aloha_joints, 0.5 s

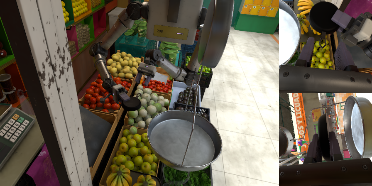R joints 8 43 -40 101 -15 16 -38, 481 -166 1233, 64 77 0, 0 0 -100, 18. L joints 8 -7 -57 119 -28 -89 -147, 378 -105 1304, 74 -20 -64, -26 -97 0, 45. Torso joints 737. Base. Camera 1293 57 1911, -79 -15 -59, -22 97 5
[0.146, -0.121, -0.993, 2.077, -0.496, -1.552, -2.562, 0.48, 0.148, 0.748, -0.699, 1.766, -0.260, 0.284, -0.661, 0.19, 0.737, 0.000, 0.000, 0.000]

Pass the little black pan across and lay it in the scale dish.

[0.165, -0.118, -0.973, 2.028, -0.474, -1.512, -2.550, 0.48, 0.148, 0.747, -0.699, 1.764, -0.261, 0.286, -0.662, 0.01, 0.737, 0.000, 0.000, 0.000]
